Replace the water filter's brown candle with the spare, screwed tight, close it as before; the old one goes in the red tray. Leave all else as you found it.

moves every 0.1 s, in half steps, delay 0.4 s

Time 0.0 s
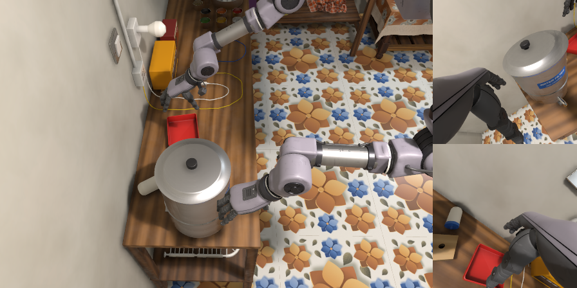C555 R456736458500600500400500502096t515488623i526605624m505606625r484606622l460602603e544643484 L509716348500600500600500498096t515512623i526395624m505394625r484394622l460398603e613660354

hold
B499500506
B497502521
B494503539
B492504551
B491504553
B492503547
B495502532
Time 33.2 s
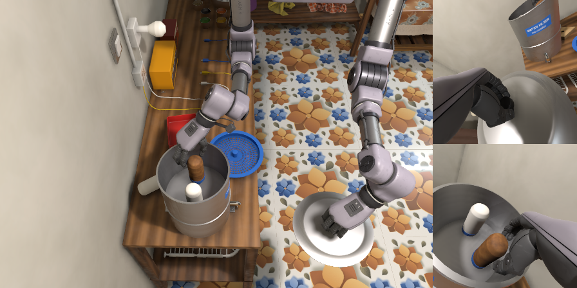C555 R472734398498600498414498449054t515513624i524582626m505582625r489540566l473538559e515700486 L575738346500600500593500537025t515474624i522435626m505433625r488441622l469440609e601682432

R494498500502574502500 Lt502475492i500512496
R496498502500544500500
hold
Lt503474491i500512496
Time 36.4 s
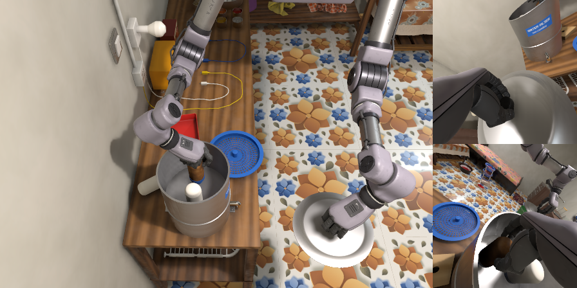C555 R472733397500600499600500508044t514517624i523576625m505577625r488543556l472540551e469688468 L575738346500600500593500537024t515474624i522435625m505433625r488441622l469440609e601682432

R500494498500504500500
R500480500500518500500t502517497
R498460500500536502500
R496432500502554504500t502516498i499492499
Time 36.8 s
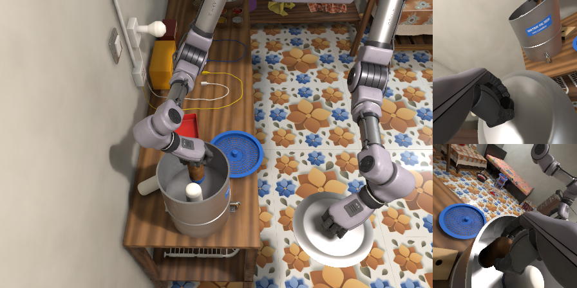C555 R472733397500600500599500515045t514516624i523576626m505577625r488543556l472540551e471687466 L575738346500600500593500537024t515474624i522435625m505433625r488441622l469440609e601682432

R498410498502568508500
R498398498503576514500
R496400502503578518500
R492408510503576520500t502516497m500492498
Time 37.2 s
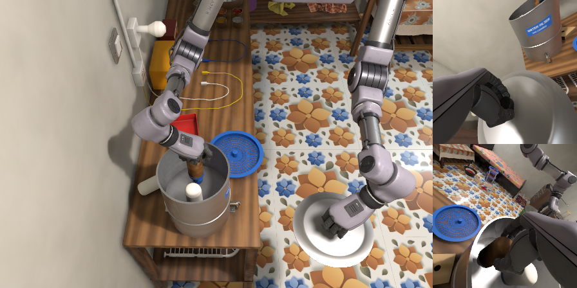C555 R471724397498600501599502490045t514516624i523576626m505577625r488543556l472540551e464686473 L575738346500600500593500537024t515474624i522435625m505433625r488441622l469440609e601682432

R485420519503576522500t502515497
R478444533503578524500
R474468543501576524500
R471494557501578524500t501518497i499491498m500491498
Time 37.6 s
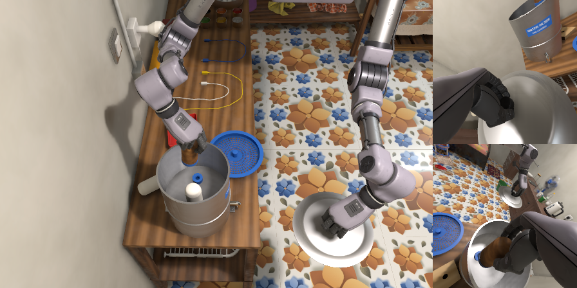C555 R470703398487599507577515438045t515516625i523576626m505577625r488543556l472540551e455682482 L575738346500600500593500537024t515474624i522435625m505433625r488441622l469440609e601682432

R469518567501578522500t501519497
R468544573503576522500i499490498m500490497
R468564577507576524500t501520496
R474584579511576527500
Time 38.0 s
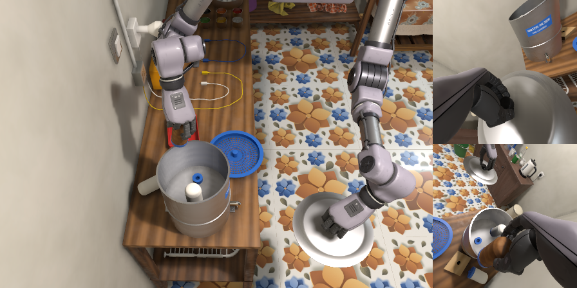C555 R464695407477596518528524407045t515516624i523576626m505577625r488543556l472540551e458684489 L575738346500600500593500537024t515474624i522435625m505433625r488441622l469440609e601682432

R480596579513572529500
R484606579516570533500
R488612580518566535500
R494612576518560539500
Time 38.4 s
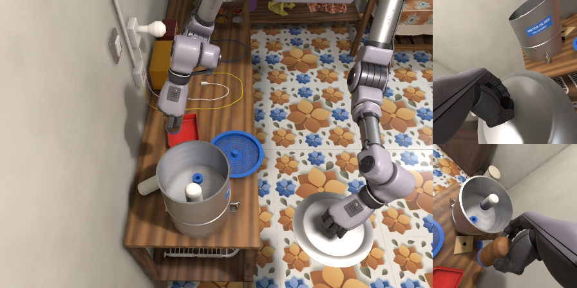C555 R458707424476591534469526409045t515516624i523576625m505576625r488543556l472540551e479695499 L575738346500600500593500537024t515474624i522435625m505433625r488441622l469440609e601682432

R498612576520556543500
R502616578520556549500
R504612578520550551500
R504604574518544551500
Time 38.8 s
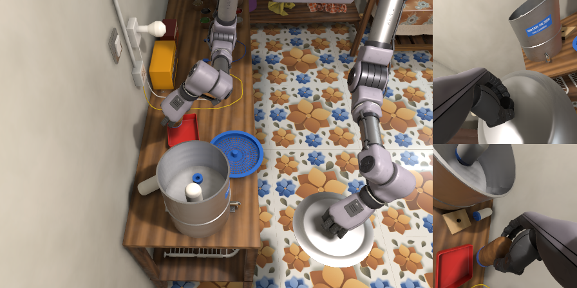C555 R455729441477580555424521439045t515516624i523576625m505576625r488543556l472540551e499699507 L575738346500600500593500537024t515474624i522435625m505433625r488441622l469440609e601682432

R505590564516536547500
R504570550512526537500
R503542530507516524500
R501522516503510512500
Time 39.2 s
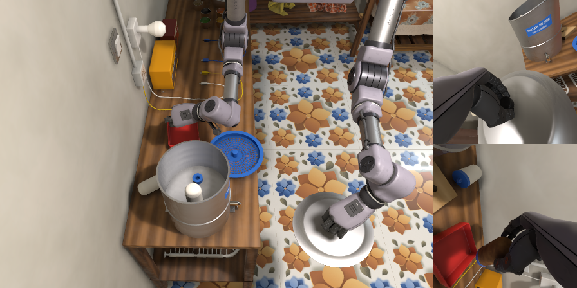C555 R455752459476563574404494473045t515516624i523576625m505576625r488543556l472540551e508700505 L575738346500600500593500537024t515474624i522435625m505433625r488441622l469440609e601682432

R502508506
R500502500500500500500
hold
hold
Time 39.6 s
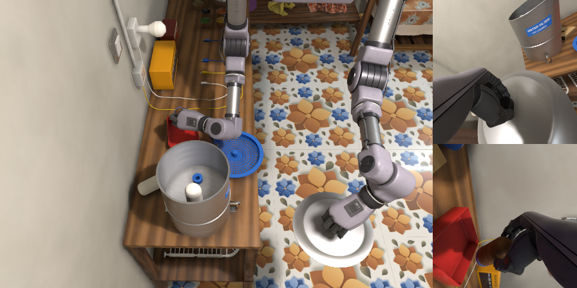C555 R456762467475552582404475486045t515516624i523576625m505576625r488543556l472540551e508701498 L575738346500600500593500537024t515474624i522435625m505433625r488441622l469440609e601682432

R498528502
R498558506
R498564504498502500500
R498556498492500498500
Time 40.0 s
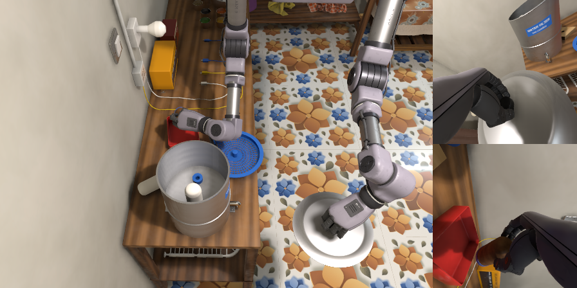C555 R456763467475552581404475486045t515516624i523576625m505576625r488543556l472540551e508701498 L575738346500600500593500537024t515474624i522435625m505433625r488441622l469440609e601682432

R499540488476494497500
R499526482460490494500
R499516482458490494500
R499514486462490494500t503522496i499490498m500489498
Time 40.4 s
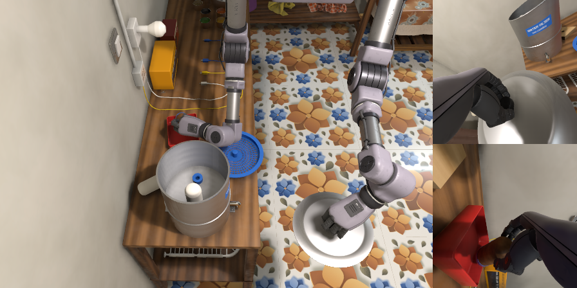C555 R455775467475554580404475487045t515516624i523576625m505576625r488543556l472540551e507701490 L575738346500600500593500537024t515474624i522435625m505433625r488441622l469440609e601682432

R499516488466492494500t504523495i499489498
R498518490468492494500t504524495
R498520492468492494500m500488498
R496520494466492496500t503523495
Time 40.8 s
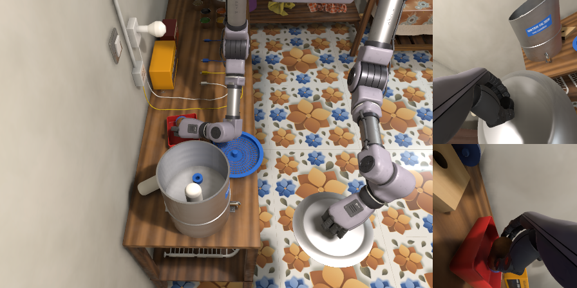C555 R455780463473575561404475487045t514516624i523576625m505576624r488543556l472540551e508701499 L575738346500600500593500537024t515474624i522435625m505433625r488441622l469440609e601682432

R496520496468492496500
R496518498470492495500t502521496i499491499m500489498
R498512500480496497500
Rt503520497
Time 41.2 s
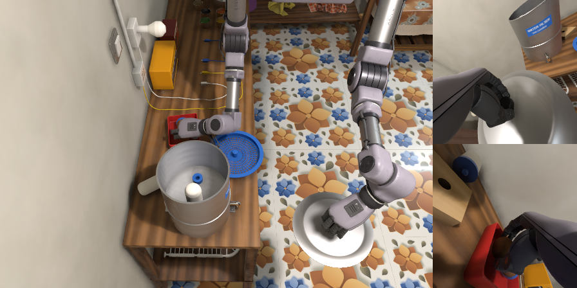C555 R454785460472587540404475487044t515517624i523575625m505577625r488543556l472540551e507700507 L575738346500600500593500537024t515474624i522435625m505433625r488441622l469440609e601682432

Rt502519497i500492498m500490498
Rt503518497m500491498
R500502500t502513498i500495499m500493499
R500502498500498498500t501504500i500498500m500498500
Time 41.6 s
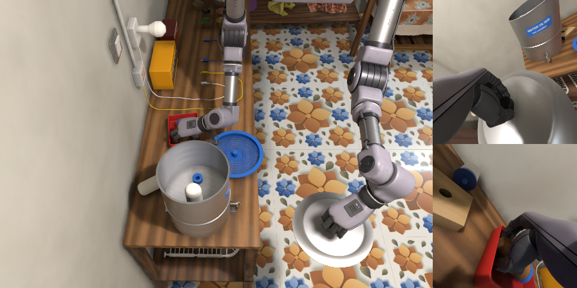C555 R453788459473592526404475487044t514517624i523575626m505577625r488543556l472540551e507699511 L575738346500600500593500537024t515474624i522435625m505433625r488441622l469440609e601682432

R500500498500496498500t499500500i500500501m500500501
R500500500500500500500t500499500i500501500
R500496500m500501500
R504476496498502500500t500499500i500501500
R504456492498498500500t500498500i500503500m500503499
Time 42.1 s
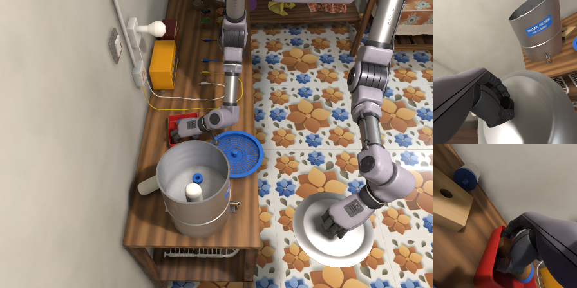C555 R453788459473593527404476486046t515515625i523576626m505577625r488543556l472540551e506699512 L575738346500600500593500537024t515474624i522435625m505433625r488441622l469440609e601682432

R501452478502484496500t500495500i501508500m500507500r500499503l500499502
R494458462504464490500t500493500i501509500m500508500r500498506l500499504
R483468445507446486500t501495500r500497507l500499504
R473478439509434484500m500502500r500499506l500499505
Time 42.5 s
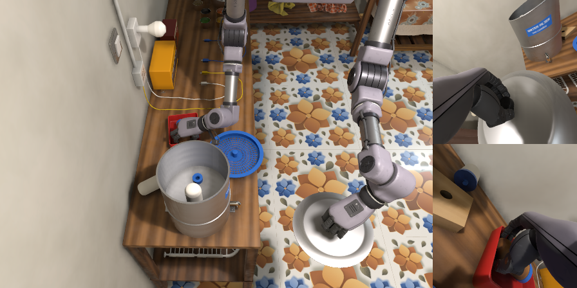C555 R454785458473593526404476487049t514514625i523577626m505579625r488543556l472540551e507698514 L575738346500600500593500537024t515474624i522435625m505433625r488441622l469440609e601682432

R467484436511428487500r500500504l500499504
R465488434509426488500r500500503l500499504
R463494434508424490500
R459498434508424492500
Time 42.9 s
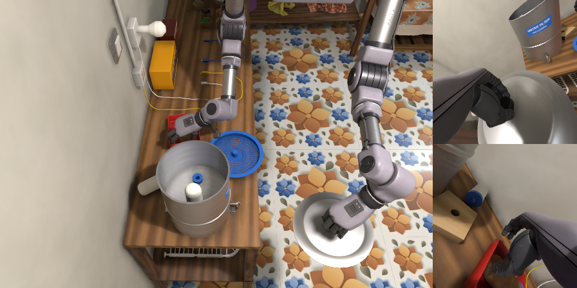C555 R452777449473594522411484457063t515508625i524586626m505587625r489540562l473539555e502696520 L575738346500600500593500537024t515474624i522435625m505433625r488441622l469440609e601682432

R459502438508426496500
R459504438506426500500
R463504442506434502500
R465506446506440506500
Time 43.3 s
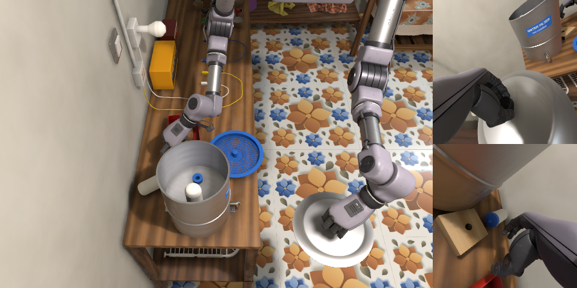C555 R444775435471595513446495416064t515507625i524586626m505586625r489540566l473538559e488695519 L575738346500600500593500537024t515474624i522435625m505433625r488441622l469440609e601682432

R466508450506444508500
R470512456506448508500
R470512456508448510500
R470510456508450510500
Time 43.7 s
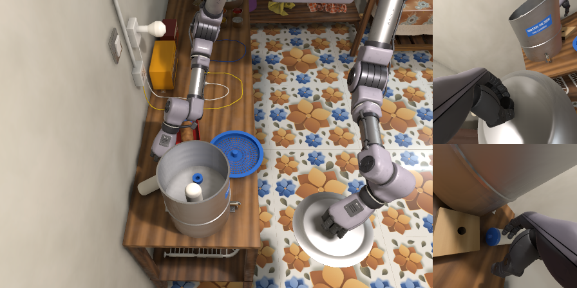C555 R435776422466594502495500400064t515507625i524586626m505586625r489540566l473538560e477693510 L575738346500600500593500537024t515474624i522435625m505433625r488441622l469440609e601682432

R478508465506460508500
R483506475504470506500
R493504488502484502500 Lt502472490i500513496
R496502496
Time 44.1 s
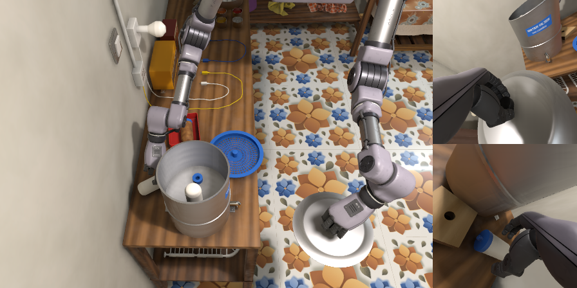C555 R428778411460591492533506406064t515507625i524586626m505586625r489540566l473538560e470692498 L575738346500600500593500537024t515474624i522435625m505433625r488441622l469440609e601682432

R498502500500498500500
R500500500
hold
hold
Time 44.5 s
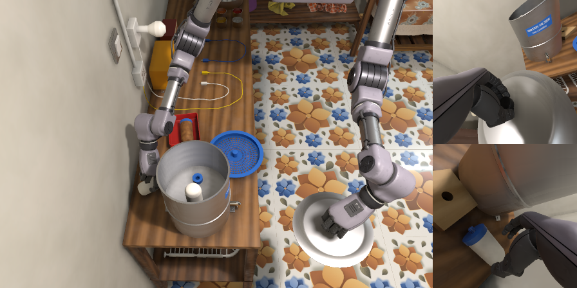C555 R425779406459590487549509414064t515507625i524586626m505586625r489540566l473538560e467690492 L575738346500600500593500537024t515474624i522435625m505433625r488441622l469440609e601682432

R494520498t500501500m500498500
R488538495t500503500i500497500m500497500
R486542491t500510500m500495500r500500499l500500499
R486536491t500500499i500501500m500499500r500500501l500500499
